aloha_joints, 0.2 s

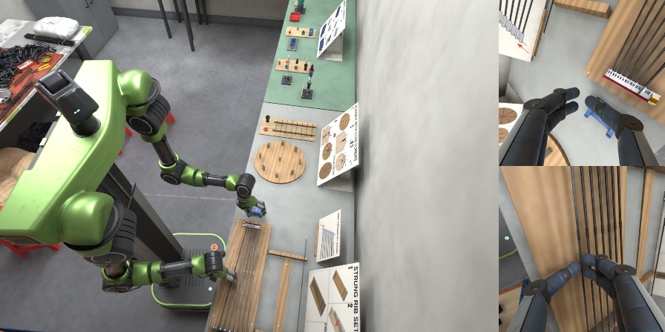R joints -11 -26 114 5 -97 24, 340 -191 841, 49 -11 -87, 84 -20 50, 3, tips 0 -11 146, 12 9 147, -12 9 147. L joints -14 -7 107 13 -104 23, 470 107 897, 54 -8 -84, -83 -20 -52, 8, tips 0 13 145, 12 -12 146, -12 -12 146. Torso joints 729. Base. Camera 474 -470 2178, -4 55 -83, 100 2 -3
[-0.245, -0.119, 1.875, 0.223, -1.820, 0.407, 0.06, 0.000, 0.013, 0.145, 0.012, -0.012, 0.146, -0.012, -0.012, 0.146, -0.187, -0.446, 1.991, 0.079, -1.698, 0.422, 0.02, 0.000, -0.011, 0.146, 0.012, 0.009, 0.147, -0.012, 0.009, 0.147, 0.729, 0.000, 0.000, 0.000]

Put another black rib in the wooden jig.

[-0.245, -0.119, 1.876, 0.223, -1.819, 0.407, 0.07, 0.000, 0.014, 0.146, 0.012, -0.012, 0.146, -0.012, -0.012, 0.146, -0.187, -0.446, 1.990, 0.079, -1.698, 0.422, 0.07, 0.000, -0.013, 0.145, 0.012, 0.012, 0.147, -0.012, 0.012, 0.146, 0.729, 0.000, 0.000, 0.000]
